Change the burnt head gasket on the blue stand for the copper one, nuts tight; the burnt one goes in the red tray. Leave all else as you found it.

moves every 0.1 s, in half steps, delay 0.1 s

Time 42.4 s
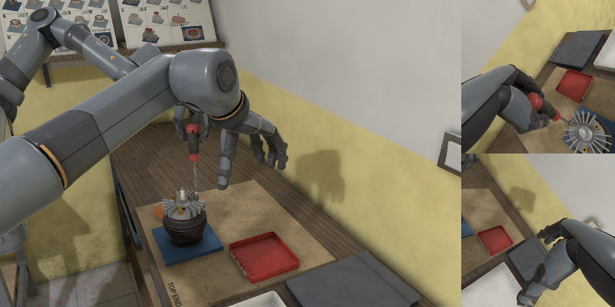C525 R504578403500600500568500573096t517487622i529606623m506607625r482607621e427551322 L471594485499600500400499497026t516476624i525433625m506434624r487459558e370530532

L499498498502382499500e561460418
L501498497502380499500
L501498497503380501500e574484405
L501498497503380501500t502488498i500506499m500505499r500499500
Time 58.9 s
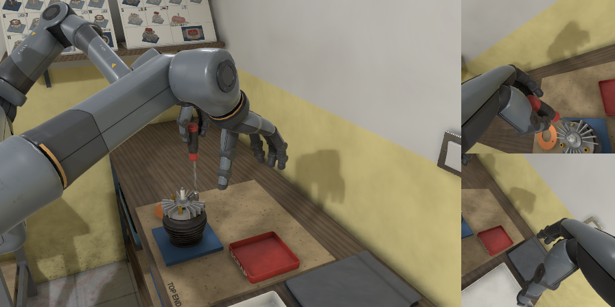C525 R504578403500600500568500573096t517487622i529606623m506607625r482607621e427551322 L472593485500600501433500426040t516481623i526426624m506424624r487460565e383528521

L500500500497608499500
L499500503497604499500
L501500502497598499500e471532535
L503500501497594499500
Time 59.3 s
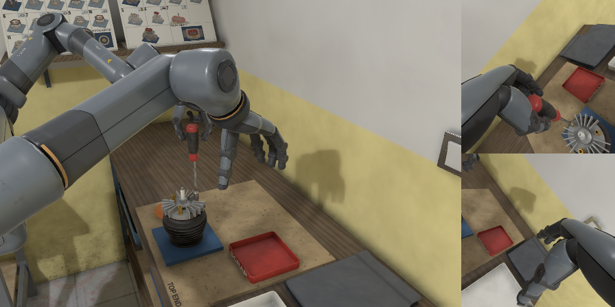C525 R504577403500600500568500573096t517487622i529606623m506607625r482607621e427552322 L471594485500600501400500497040t516481623i526425624m506425625r487460567e372535535

L502498499498592501500e514564531
L502500499498594501500t501494500i500505500m500506500e535594531
L501502502498600501500t501489500i499510500m500511500
L501502502498580501500t501496499i500501500m500501499
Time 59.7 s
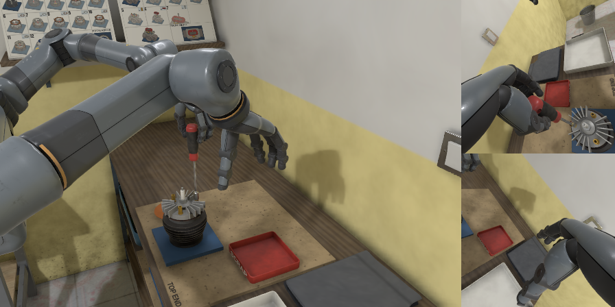C525 R504578403500600500568500573096t517487622i529606623m506607625r482607621e427551322 L472593485500600501422500562037t516480623i526426624m506426625r487460567e374548541

L499498498498540501500t500501500i500499500m500501500
L498498496498488501500t500498499i500501500m500503499
L497500499501438502500t500491499i500506500m500507499r500500498
L496500502501410502500t500488498i499507499m500507498r500500497
